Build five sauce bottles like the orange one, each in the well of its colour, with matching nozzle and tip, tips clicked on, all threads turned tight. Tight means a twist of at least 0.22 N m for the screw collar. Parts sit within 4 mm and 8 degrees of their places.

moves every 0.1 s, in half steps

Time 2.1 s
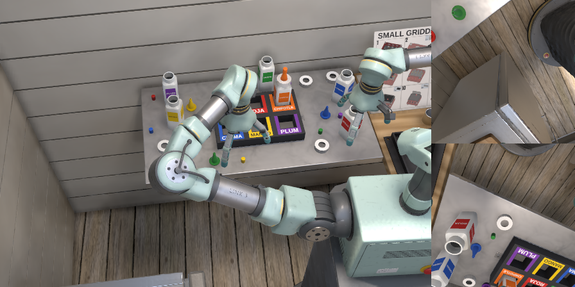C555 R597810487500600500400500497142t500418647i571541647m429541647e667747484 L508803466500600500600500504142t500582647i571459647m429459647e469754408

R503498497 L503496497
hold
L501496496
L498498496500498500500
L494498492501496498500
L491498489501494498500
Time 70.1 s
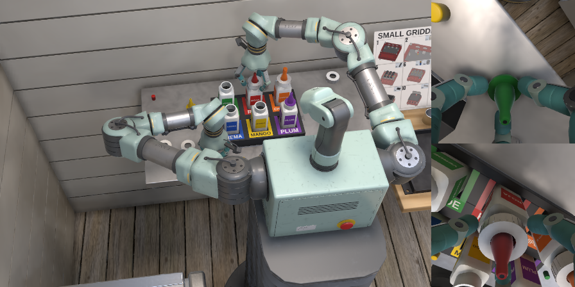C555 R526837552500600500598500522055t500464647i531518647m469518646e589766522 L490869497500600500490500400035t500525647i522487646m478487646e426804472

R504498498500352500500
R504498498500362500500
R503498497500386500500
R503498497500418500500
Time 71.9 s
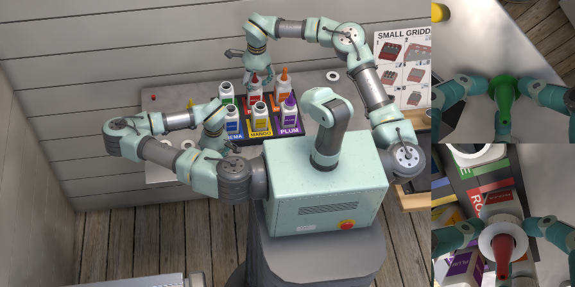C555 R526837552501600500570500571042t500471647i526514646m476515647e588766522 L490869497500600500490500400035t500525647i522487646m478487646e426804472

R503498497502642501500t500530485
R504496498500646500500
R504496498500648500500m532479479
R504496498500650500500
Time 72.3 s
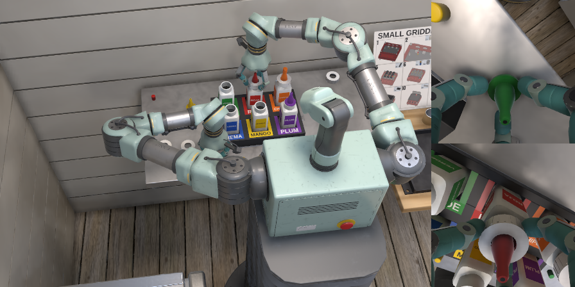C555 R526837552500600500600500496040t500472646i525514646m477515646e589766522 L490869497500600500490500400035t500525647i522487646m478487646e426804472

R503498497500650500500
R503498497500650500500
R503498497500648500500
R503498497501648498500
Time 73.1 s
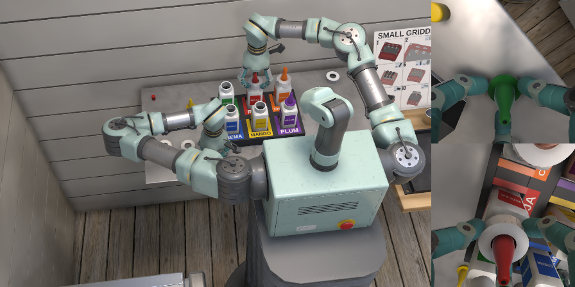C555 R526837552500600500479500402040t500472646i525514646m476515646e589767522 L490869497500600500490500400035t500525647i522487646m478487646e426804472

R503498497500650500500e497514503
R503498497500648500500
R503498497500648500500
R503498497500648500500
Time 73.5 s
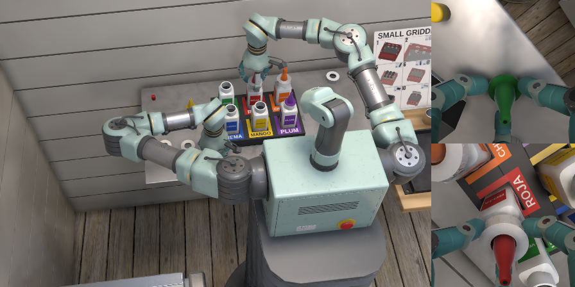C555 R526837552500600500411500454040t500472646i525514646m476515646e589768523 L491869497500600500490500400035t500525647i522487646m478487646e426804472

R503498497500650500500
R503498497502646501500
R503498497502628501500
R503496497500600500500
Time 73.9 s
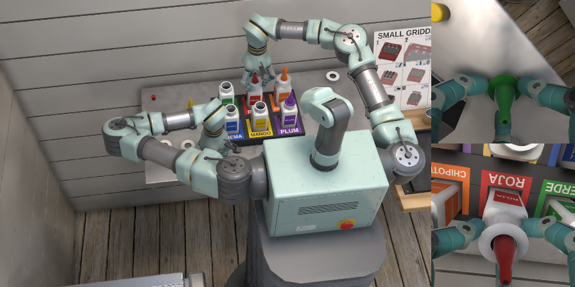C555 R526837552500600500406500535040t500472646i525514646m476515646e590769523 L490869497500600500490500400035t500525647i522487646m478487646e426804472

R503496497500564500500i465480478m531477478
hold
hold
hold
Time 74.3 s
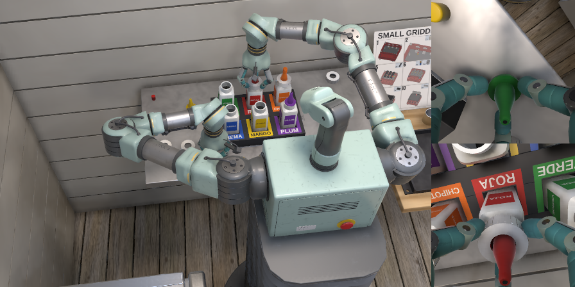C555 R526837552500600500420500559040t500472646i524515646m476514646e590769523 L490869497500600500490500400035t500525647i522487646m478487646e426804472

hold
Rt500524489i472482484m527482484
R504498498500494500500t500509497i489493496m511492496
R503498497500466500500t500499500i501500500m500500501
R503498497500430500500t500498500i502501500m499501500
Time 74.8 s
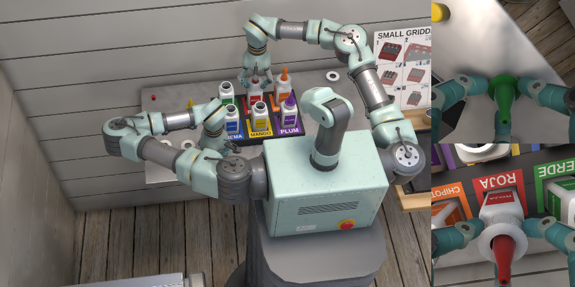C555 R526837552500600500417500555043t500470647i525515647m474514647e590769523 L490869497500600500490500400035t500525647i522487646m478487646e426804472

R503496497500396500500t500498500i502501500m498501500
R504496498500374500500t500497499i503502499m497502499
R503496497500364500500t500495500i505502500m495503500
R503498497499360502500t500496500m496503500
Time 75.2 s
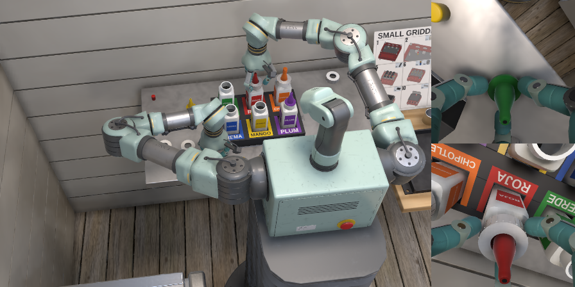C555 R526837552500600500400500492051t500466646i528517646m471516647e590768523 L490869497500600500490500400035t500525647i522487646m478487646e426804472

R503498497499358502500
R504498498500358500500i501500500m499501500
R504498498500358500500
R503498497500358500500
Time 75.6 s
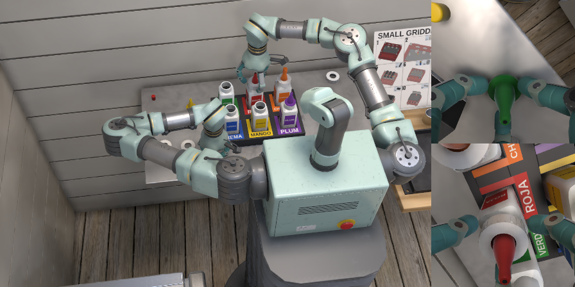C555 R526837552500600500439500421056t500464646i531518646m469518647e589768522 L490869497500600500490500400035t500525647i522487646m478487646e426804472

R503498497500358500500
R503496497500358500500
R503496497500358500500
R503496497500358500500
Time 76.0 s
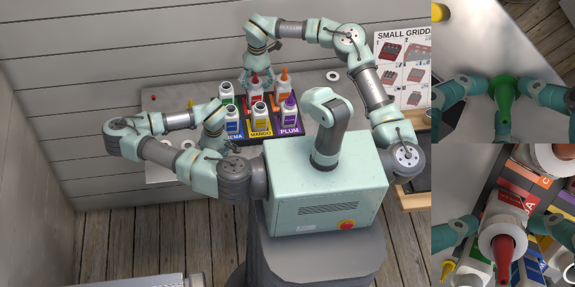C555 R526837552501600500518499402056t500464646i531518646m469518647e589767522 L490869497500600500490500400035t500525647i522487646m478487646e426804472

R503498497500358500500
R503498497500358500500
R503498497499358502500
R503498497499358502500
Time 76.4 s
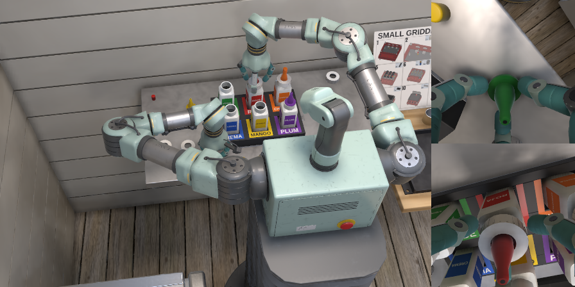C555 R526837552501600500585499447056t500464646i531518646m469518647e589767522 L490869497500600500490500400035t500525647i522487646m478487646e426804472

R504496498499358502500
R504496498502362501500
R503496497502382501500
R503498497500408500500
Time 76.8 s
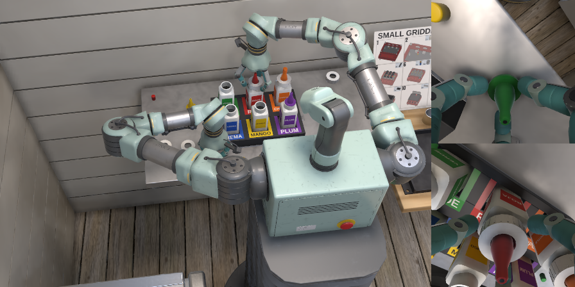C555 R526837552500600500597500523056t500464646i531518646m469518647e589766522 L490869497500600500490500400035t500525647i522487646m478487646e426804472

R503498497500444500500
R503498497500472500500
hold
hold
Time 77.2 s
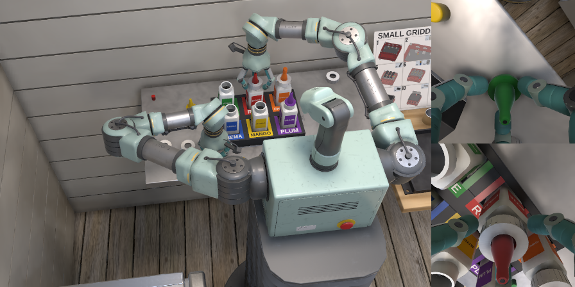C555 R526837552500600500588500547056t500464646i531518646m469518647e589766522 L490869497500600500490500400035t500525647i522487646m478487646e426804472

hold
Rt500504500i497498500m504498500
R503498497500502500500i496498500m505497500
Rt500504500i496498500
R503498497500508500500t500504500i496498500m505497500
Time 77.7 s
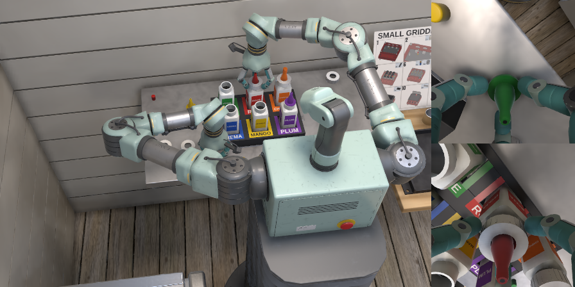C555 R526837552500600500589500546048t500468646i528516646m473516647e589766522 L490869497500600500490500400035t500525647i522487646m478487646e426804472

R503498497500538500500t500504500i496498500m505497500
R503498497500572500500t500504500i500500501m501500500
R503498497500608500500t500505498i492496497m508495497
R503498497500630500500t500516494i478488490m521487490
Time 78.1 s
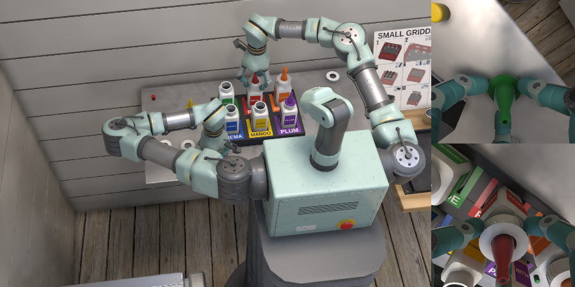C555 R526837552501600500599500514044t500470647i527515647m475516647e589766522 L490869497500600500490500400035t500525647i522487646m478487646e426804472

R504498498502642501500t500525488i466481480m532480480
R504496498502648501500t500527487i465480478m534479478
R504496498500650500500m533480478
R503496497500650500500t500527487
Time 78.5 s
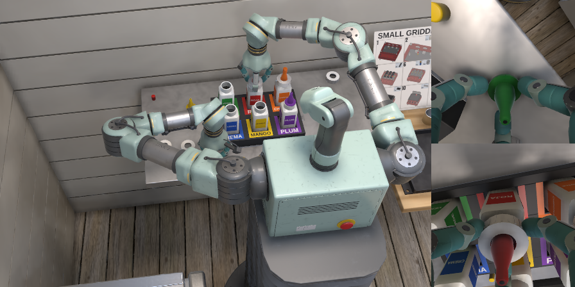C555 R526838552500600500576500435040t500472646i525514646m476514646e589767522 L490869497500600500490500400035t500525647i522487646m478487646e426804472

R503498497500650500500
R503498497500648500500
R503498497500650500500
R503498497500646500500
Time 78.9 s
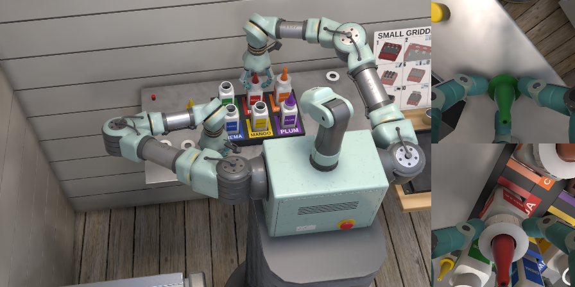C555 R526838552500600500499500400040t500472646i525514646m477514646e589767522 L490869497500600500490500400035t500525647i522487646m478487646e426804472

R503498497500626500500
R503498497500604500500
R503498497500588500500e496512502
R503498497500580500500
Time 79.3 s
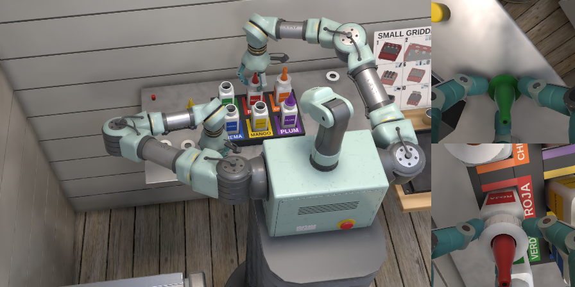C555 R526838552500600500437500422040t500472646i525514646m477514646e589767522 L490869497500600500490500400035t500525647i522487646m478487646e426804472

R503498497500578500500
R503498497500578500500
R503498497500578500500
R503498497500578500500
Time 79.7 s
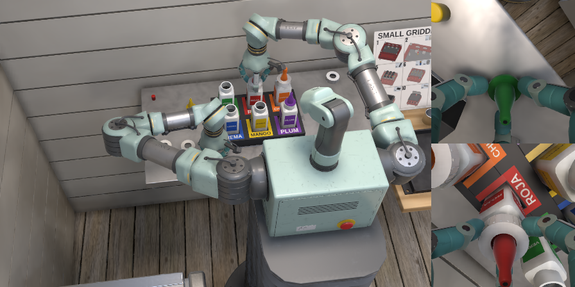C555 R526838552500600500409500458040t500472646i526513646m478515646e589768523 L490869497500600500490500400035t500525647i522487646m478487646e426804472

R504498495500578500500i464482478m530479479
R504498495500576500500
R503496497500484500500i462486478m527475480
Ri461490479m525472480
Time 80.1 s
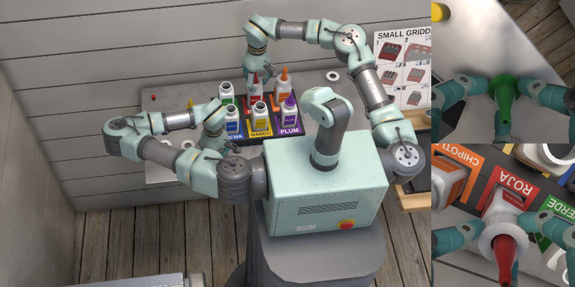C555 R526838552500600500401500490040t500472646i528508646m481519645e590769523 L490869497500600500490500400035t500525647i522487646m478487646e426804472

Ri461492479m525470480
hold
Ri466488480m531474478
Rt500518493i478491489m523483488 Lt500495500i496502500m504502500
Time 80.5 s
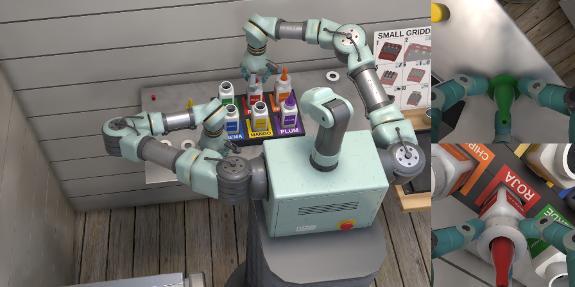C555 R526838552500600500404500472040t500472646i523512645m475516646e589768523 L490869497500600500490500400035t500525647i522487646m478487646e426804472

Rt500504498i494498498m506495498
Rt500499500i501500500m499500500 L501498498500498500500t500495500i496502500m504502500
R503498497500500500500t500498500i502501500m498501500 Lt500495500i496502500m504503500
R503494497t500497500i502502500m497501500 Lt500495500i496502500m504503500
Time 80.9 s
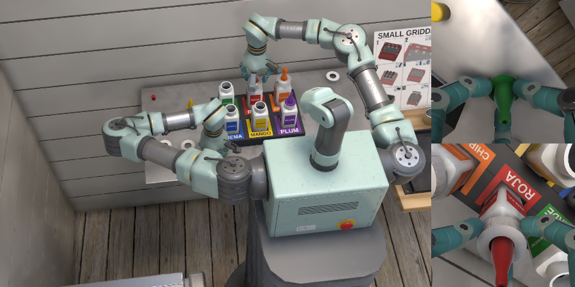C555 R526838553500600500404500472045t500469646i526512646m473518647e589768523 L490869497500600500491500400024t500519647i518489646m482489646e426804471

R503478497t500495500i505504500m495502500 L503496497500498500500t500495500i496502500m504503500
R504454495t500494500i505505500 L503492497t500495500i496503500m504502500
R508428494t500497501i504504501m496501500 L503478497500500500500t500499499i499501499m501501499
R516412487500496500500m498500500 L502456501t500493496i491505495m509505495
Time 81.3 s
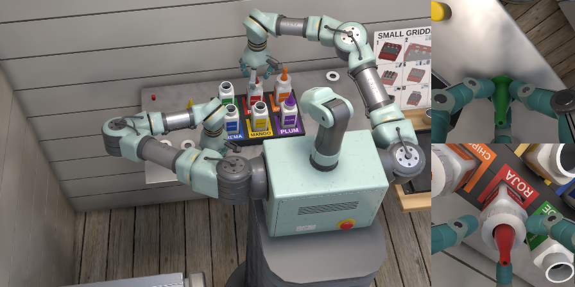C555 R526832552500600500404500472056t500463646i531517646m469519647e589765522 L490868497500600500492500400018t500515647i516491647m485491647e426803471

R531414476500494500500 L499426507502494501500t500488493i484509490m516510490
R549428461500492500500t500499500i501501500m500499500 L497404516500484500500t500484492i480511488m520511488
R574450444500490500500t500499500 L491390532500476500500
R594470430500488500500 L483390551500472500500t500486493
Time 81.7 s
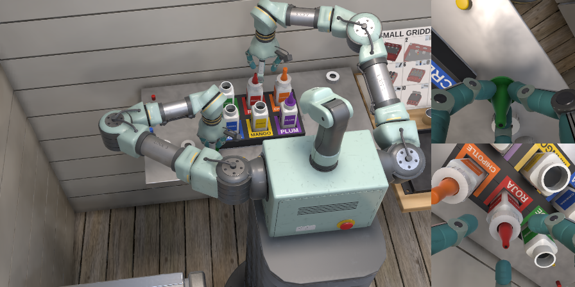C555 R533819547500600500405500468058t500463647i532518647m468519647e598755520 L489854500500600500499501400015t500514646i514492646m486492646e425796472

R606492422500486500500 L477396570500470500500
R609506425499486502500 L471408583499468502500
R606516438499486502500 L467424595499466502500
R603520462500488500500 L467438598500466500500
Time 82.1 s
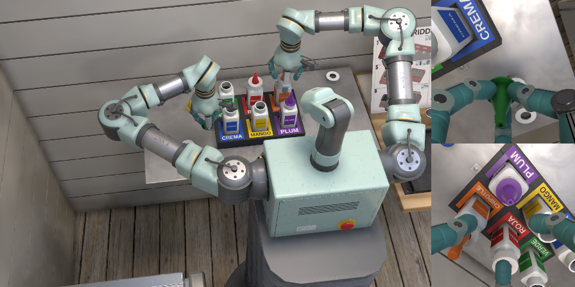C555 R550819535499600501408500460058t500463647i532518647m468518647e619752519 L485838513500600500517500401015t500514646i514492646m486492646e427787475

R607524491498486499500 L475450591502470501500
R612530516498486499500 L491458582502474501500
R617542532498484499500 L520462575502476501500
R615558538500484500500 L549462576502474501500
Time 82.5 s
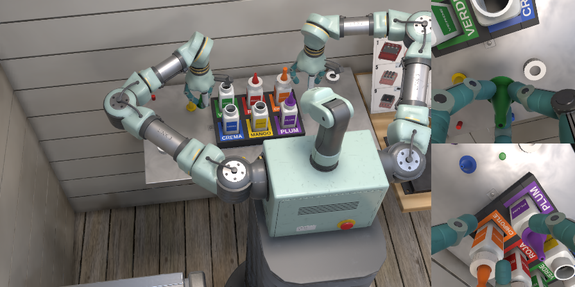C555 R569825536500600500412500453058t500463647i532518647m468518647e636755518 L482831529500600500534500406015t500514646i514492646m486492646e431782481

R606574535500486500500 L573462578502472501500
R592590531500486500500 L582464580502470501500
R573604522500486500500 L581470574500474500500
R552610516500488500500 L571482565500478500500e581498569
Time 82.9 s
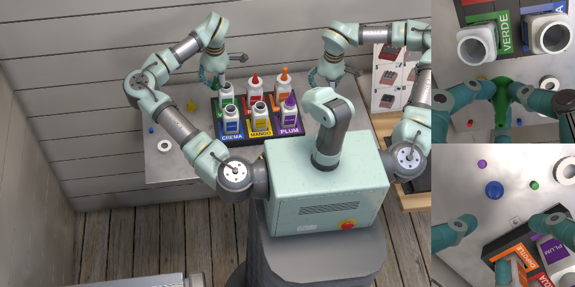C555 R585839542499600500416499445058t500463647i532518647m468518647e649765516 L494825542500600500549500413015t500514646i514492646m486492646e444778494

R530600507501490498500 L555498549501484498500e562508550
R516580503501492498500 L538512532503488500500e542514533
R506554500 L518518516e524518521
R501530498 L507514504502496501500e512514510
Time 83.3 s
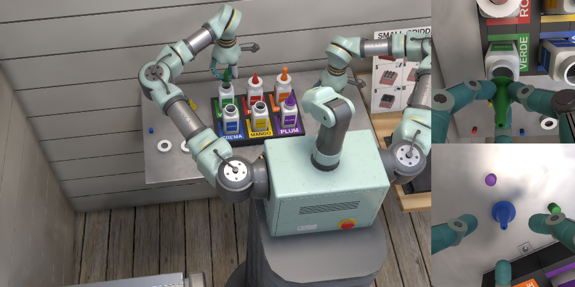C555 R589855544500600500419500441058t500463647i532518647m468518647e651774518 L502827550500600500556500417015t500514646i514492646m486492646e452779501

L501508498
hold
hold
hold
hold
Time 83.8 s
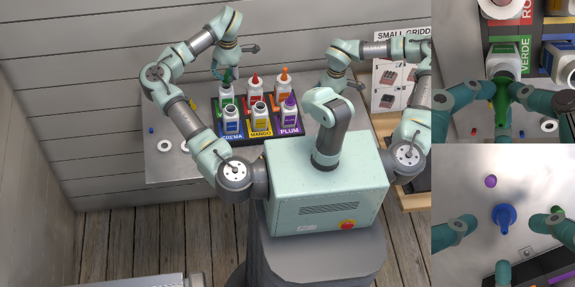C555 R589857544500600500419500441058t500463647i532518647m468518647e651775518 L502828550499600500556501417015t500514646i514492646m486492646e453780501

hold
R497498497 L497498497
hold
hold
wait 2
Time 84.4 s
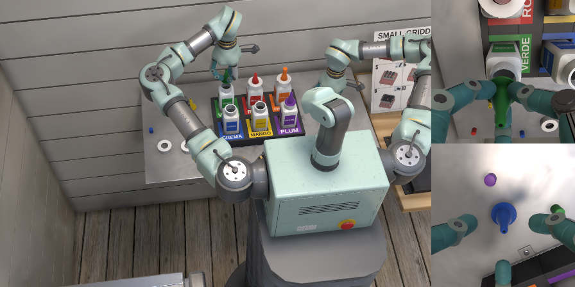C555 R589857544500600500419500441058t500463647i532518647m468518647e651775518 L502828550499600500556501417015t500514646i514492646m486492646e453780501

R500500497t500507500i495497500m506497500 L501504496
R500506497m505497500 L500510494
R498514499t500506498i493496498m507496498 L500518494
R498524499t500503500i498499500m503498500 L500522494
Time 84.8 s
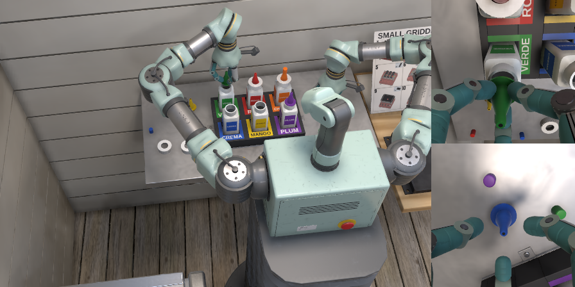C555 R589858544500600500419500441044t500470646i527515646m474515646e651776519 L502830550499600500556501417015t500514646i514492646m486492646e452782501

R498536499t500505500i496498500m504497500 L501524496
R500546497t500503501m503498501 L501522496
R501546496t500503500m503498500 L500516497
R501540496t500503499i498499499m503498499 L500508497
